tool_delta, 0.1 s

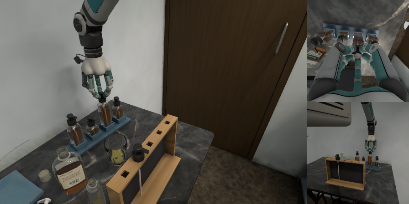R -209 327 600, 0 100 0, 100 0 9, 25, tips 0 -20 147, 18 -6 146, 12 16 147, -12 17 146, -21 -6 146. Base. Camera 518, 0 53 85, 100 0 0

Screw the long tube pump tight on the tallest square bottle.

R500500499500500500501t500500500i501500500m500501500r501500500l499499500
